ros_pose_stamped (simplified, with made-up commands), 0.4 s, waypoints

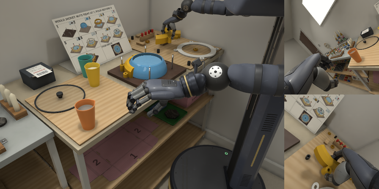R 345 -528 893, 0 0 -100, 87 -49 0, 33, tips 15 18 124, 24 67 125, 7 66 125, -10 41 57, -21 41 52. L 374 354 992, 50 7 -87, -86 -11 -50, 44, tips 15 -18 124, 21 -76 125, 4 -77 125, -12 -77 121, -27 -78 109. Base. Camera 291 866 1396, 13 -82 -56, -99 -15 -1
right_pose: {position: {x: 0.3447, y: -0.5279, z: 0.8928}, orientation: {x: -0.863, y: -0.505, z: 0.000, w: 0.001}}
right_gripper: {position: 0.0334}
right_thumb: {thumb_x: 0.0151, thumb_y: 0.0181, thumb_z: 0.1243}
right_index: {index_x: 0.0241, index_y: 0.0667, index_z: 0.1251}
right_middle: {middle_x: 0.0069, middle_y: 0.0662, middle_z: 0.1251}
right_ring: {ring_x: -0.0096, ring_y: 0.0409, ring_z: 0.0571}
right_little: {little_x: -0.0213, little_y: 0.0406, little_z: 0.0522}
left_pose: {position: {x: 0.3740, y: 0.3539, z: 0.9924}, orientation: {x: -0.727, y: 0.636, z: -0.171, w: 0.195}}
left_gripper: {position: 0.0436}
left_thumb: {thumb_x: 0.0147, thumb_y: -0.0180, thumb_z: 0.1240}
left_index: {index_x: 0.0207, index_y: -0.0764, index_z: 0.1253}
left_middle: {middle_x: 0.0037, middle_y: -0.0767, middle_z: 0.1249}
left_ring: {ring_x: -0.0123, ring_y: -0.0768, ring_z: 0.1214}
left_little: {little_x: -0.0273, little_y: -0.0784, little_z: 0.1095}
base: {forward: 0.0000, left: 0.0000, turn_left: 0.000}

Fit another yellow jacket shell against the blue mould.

right_pose: {position: {x: 0.3350, y: -0.4341, z: 0.9159}, orientation: {x: -0.800, y: -0.600, z: 0.001, w: 0.000}}
right_gripper: {position: 0.0184}
right_thumb: {thumb_x: 0.0187, thumb_y: 0.0538, thumb_z: 0.1126}
right_index: {index_x: 0.0216, index_y: 0.0489, index_z: 0.1192}
right_middle: {middle_x: 0.0056, middle_y: 0.0485, middle_z: 0.1178}
right_ring: {ring_x: -0.0102, ring_y: 0.0434, ring_z: 0.0556}
right_little: {little_x: -0.0213, little_y: 0.0416, little_z: 0.0514}
left_pose: {position: {x: 0.3740, y: 0.3542, z: 0.9923}, orientation: {x: -0.727, y: 0.636, z: -0.171, w: 0.195}}
left_gripper: {position: 0.0438}
left_thumb: {thumb_x: 0.0148, thumb_y: -0.0177, thumb_z: 0.1240}
left_index: {index_x: 0.0207, index_y: -0.0765, index_z: 0.1253}
left_ring: {ring_x: -0.0123, ring_y: -0.0769, ring_z: 0.1214}
left_little: {little_x: -0.0273, little_y: -0.0785, little_z: 0.1094}
